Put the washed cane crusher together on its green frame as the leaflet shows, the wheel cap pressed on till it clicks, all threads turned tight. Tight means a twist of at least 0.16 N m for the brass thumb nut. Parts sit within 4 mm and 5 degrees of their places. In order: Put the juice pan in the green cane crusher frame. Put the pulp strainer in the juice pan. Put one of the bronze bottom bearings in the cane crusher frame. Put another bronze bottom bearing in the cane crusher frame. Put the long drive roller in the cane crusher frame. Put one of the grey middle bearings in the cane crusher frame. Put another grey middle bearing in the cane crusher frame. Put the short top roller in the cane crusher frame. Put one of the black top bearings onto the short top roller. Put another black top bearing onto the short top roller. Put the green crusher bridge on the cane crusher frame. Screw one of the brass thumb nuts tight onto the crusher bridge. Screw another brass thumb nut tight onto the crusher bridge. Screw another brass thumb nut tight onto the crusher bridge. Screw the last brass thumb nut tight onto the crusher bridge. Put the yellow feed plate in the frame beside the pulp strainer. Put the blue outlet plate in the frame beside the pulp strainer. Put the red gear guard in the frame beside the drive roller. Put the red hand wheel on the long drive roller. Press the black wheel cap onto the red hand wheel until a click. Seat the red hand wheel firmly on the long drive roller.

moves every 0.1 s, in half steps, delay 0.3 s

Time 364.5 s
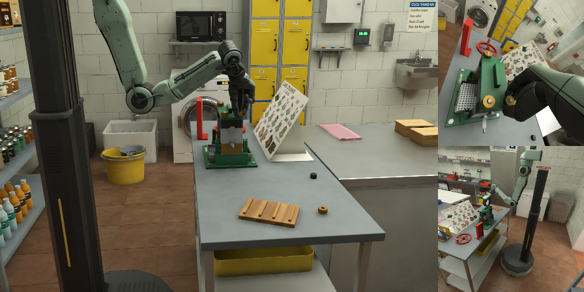C519 R519593619500600500546500589022t519533649i531575650m508575651r487548579e432574592

Rr500500496
Ri497483494m499483493r500500497
Rr500500497
Rr500501497
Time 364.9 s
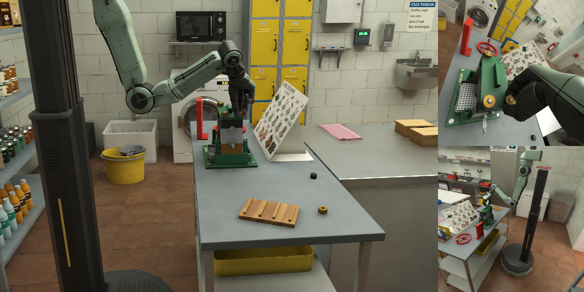C519 R519593619500600500545500589018t520537648i531574650m508574650r487548575e432574592

hold
Rr500501497
R502498500500520500500
R502500500500554500500r500501497
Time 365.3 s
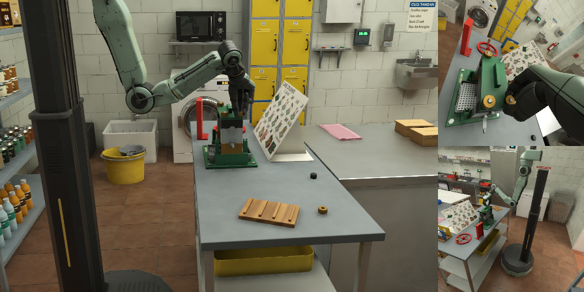C519 R519593619500600500545500589018t519537648i530574650m507574650r487549571e432574592

R502498500500564500500
R502498500500538500500
hold
hold
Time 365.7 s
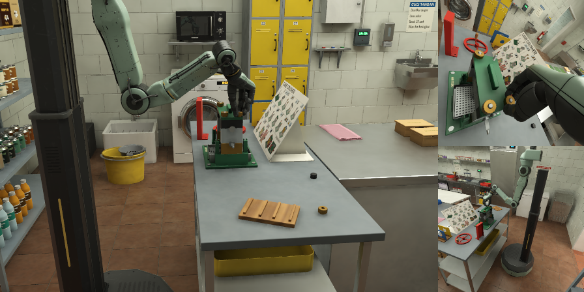C519 R519593619500600500566500575018t517537648i530573650m508574650r487550568e428575592

R502500498498512500500t510534487i498486495m499482491r500501500
R502500498498520500500
R502498498500524500500
R502498498500524500500
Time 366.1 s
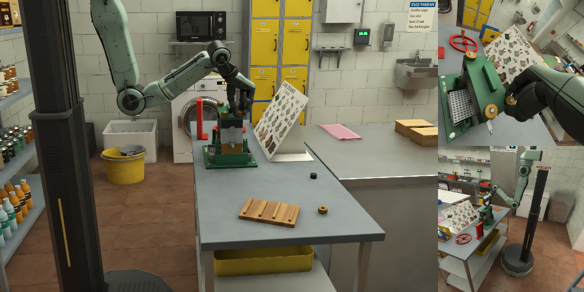C519 R519593619500600500575500566018t515536648i531572649m507575650r487551568e423575593

R502500500500524500500
R502498500500524498500t512534486i496485494
R502498498500526498500
R502498498498526500500
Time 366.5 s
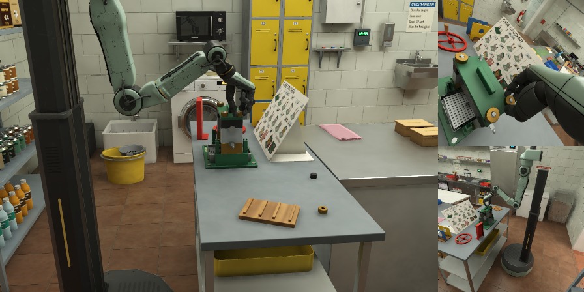C519 R519593619500600500585500553017t514537648i532572649m507574650r487551568e420576593

R502498498498524500500
R502498498500524500500t514534487
R502498498500526500500
R503498496500526500500
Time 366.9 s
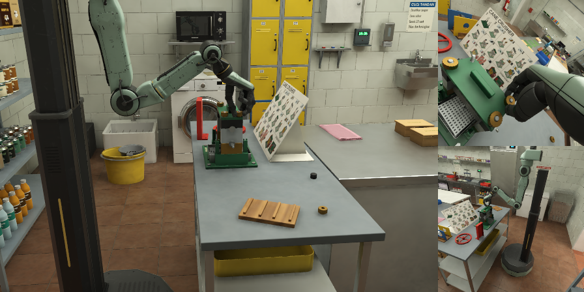C519 R519593620500600500593500537017t513537648i531572649m506574650r486551568e417576593

R503498496500526500500t517535487
R503498496498526500500
R503500494498526500500
R503500494500524500500
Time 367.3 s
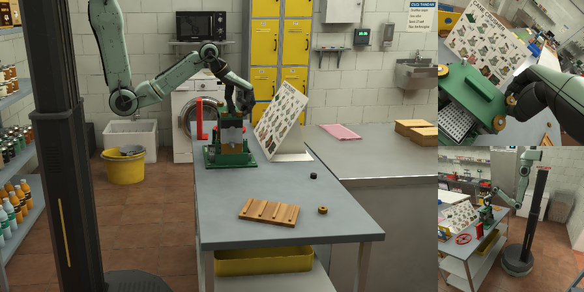C519 R519593620500600501597500523017t515537648i531572649m507575650r487551568e416576594

R503500494500516500500
hold
hold
R501498494t511527491i498490496m500486494
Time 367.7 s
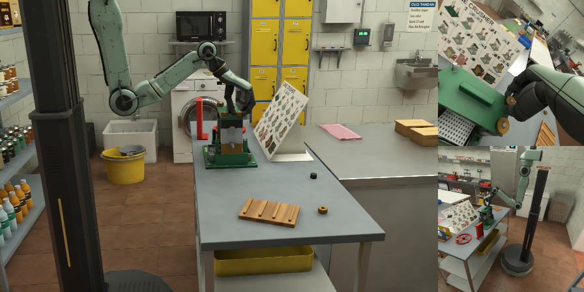C519 R519593620500600501600500507018t517536648i531571649m507575650r487551568e415576594

R501496494t504509498i499497499m500495498
Rt500499500i500501500m499500500
R501492496m500501500
R501482496m500501500
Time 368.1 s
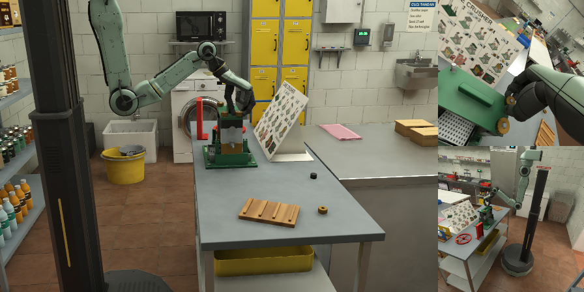C519 R519593620500600500600500506018t517536648i531571649m507575650r487551568e415576594

R501470496t500500499i499500500m500501500
R503454492t500498500i500502500m500503500
R511448484500502502500t501494500i500507500m500506500r500499503
R528476454499504506500t502492500i500511500m501509499r500497507
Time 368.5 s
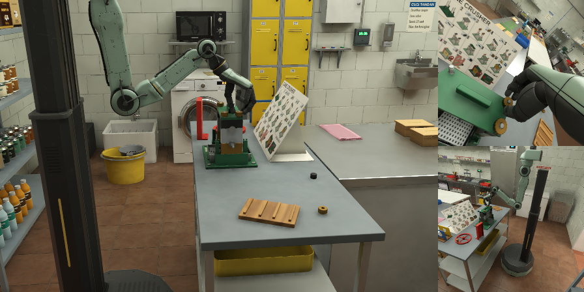C519 R519589619501600500600499505022t517534648i531573649m507576650r486551568e417576594

R547512425499504508500t502491500i500512500m501511500r500497508
R555532414500506510500i500509500r500499507
R555536412499508508500t501497500r500500505
R553536413499508508500m500501500
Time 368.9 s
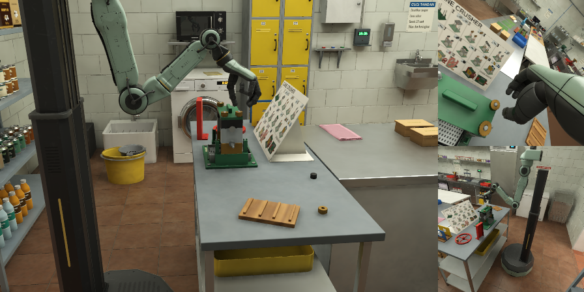C519 R523583612498600500600502503037t518527648i531582649m507584650r487549573e424575595

R552536415499510506500i500501501r500500502
R552536415499512504500
R553538413499514504500
R553538411497514504500
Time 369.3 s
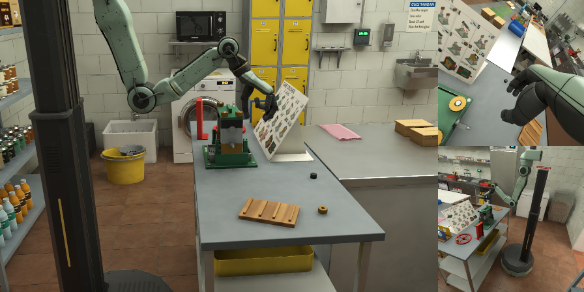C519 R535591593491600501600509498047t519523648i531589649m508590650r487548579e434573592

R553538413498516502500
R550538415498518498500
R550538415499518496500
R550536415497520495500
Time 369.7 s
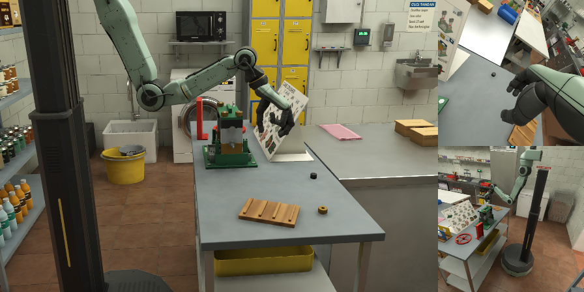C519 R548600571487599502598514486048t519523648i531590650m508590650r487549580e446569585

R551538413497520493500
R551538413497520491500
R550538415495520491500
R550538415495520491500
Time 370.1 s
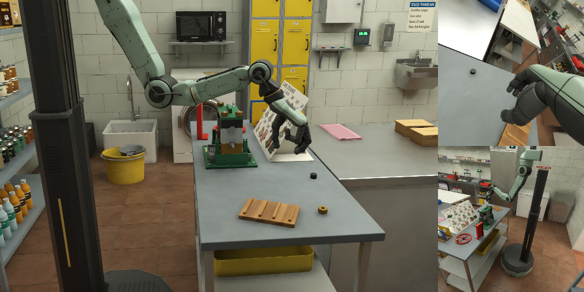C519 R558608555488599503596512474048t519523648i531590650m508590650r487549580e452566580

R550536419496520489500
R545532426494516489500
R536528439493512491500
R530522454495510493500
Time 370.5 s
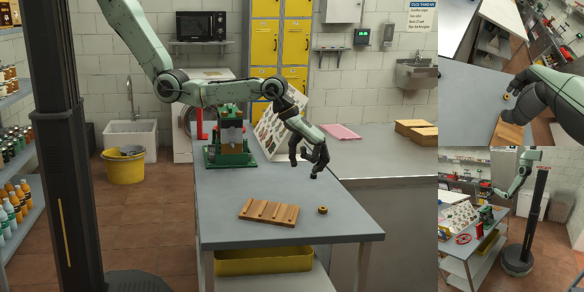C519 R570617533494600503591506458048t519523648i531590650m508590650r487549580e464558571

R522516465497508495500
R514512476497506495500
R510508487
R505504495
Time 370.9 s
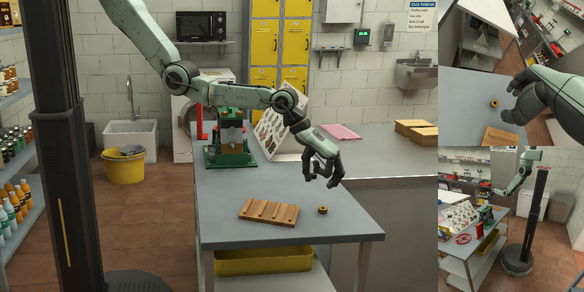C519 R577621523498600501588502452048t519523648i531590650m508590650r487549580e470552566

hold
hold
hold
hold
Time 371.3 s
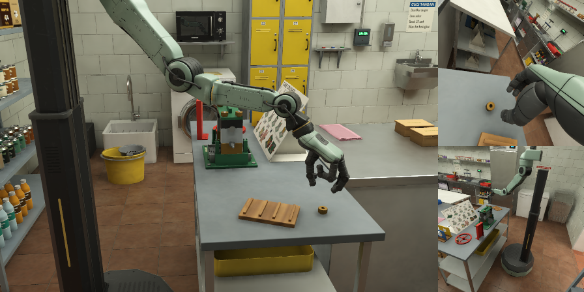C519 R578623520500600500587500450048t519523648i531590650m508590650r487549580e473549564

hold
R502500502
hold
R502500500
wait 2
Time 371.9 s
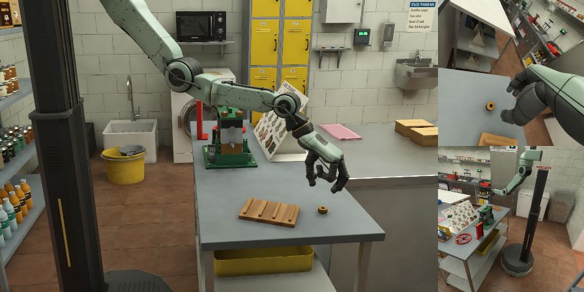C519 R578623520500600500587500450048t519523648i531590650m508590650r487549580e473549565

hold
R500504500
R500518500e498518500
R500534500e498538500
R498546502e498548500
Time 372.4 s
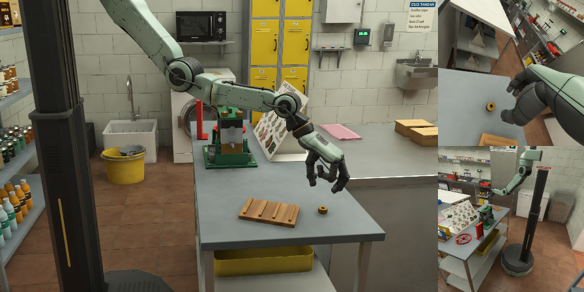C519 R579623520500600500587500450048t519523648i531590650m508590650r487549580e473549564

R500546500e500542500
R500544500e500540500
R500532500e498542500
R500516500e498528500
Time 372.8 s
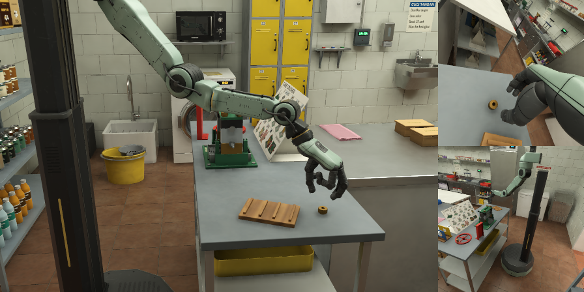C519 R579631520500600500587500450048t519523648i531590650m508590650r487549580e473557564

hold
hold
hold
hold
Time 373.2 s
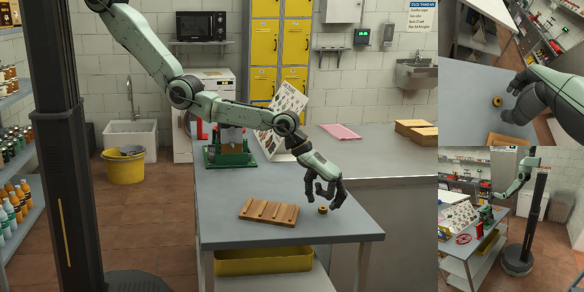C519 R579637520500600500587500450048t519523648i531590650m508590650r487549580e473563565

R506510513i500498500m500499500
R512522526t500504501i500494500m500495500
R510532524i500494500
R506536513t500505500i500494500m500495500
